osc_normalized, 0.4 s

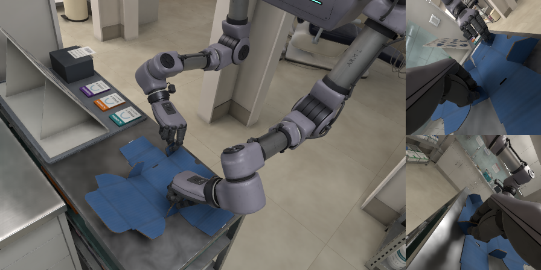R 367 -79 42, 24 26 -94, -4 96 26, 0, tips 14 40 123, 21 52 125, 5 52 124, -12 43 55, -28 40 51. L 489 84 47, 29 -20 -94, 4 98 -20, 0, tips 15 -40 124, 21 -52 125, 5 -52 125, -12 -42 56, -28 -39 51. Base. Camera 815 372 697, -58 -45 -68, -71 69 15

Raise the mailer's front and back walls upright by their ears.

[0.066, 0.001, 0.008, -0.037, 0.407, 0.002, 1.00, 0.000, 0.000, 0.000, 0.000, 0.000, 0.000, 0.000, 0.000, 0.000, 0.000, 0.000, 0.000, 0.000, 0.000, 0.000, -0.081, -0.001, -0.017, 0.000, -0.386, -0.015, 1.00, 0.000, 0.000, 0.000, 0.000, 0.000, 0.000, 0.000, 0.000, 0.000, 0.000, 0.000, 0.000, 0.000, 0.000, 0.000, 0.000, 0.000, 0.000]
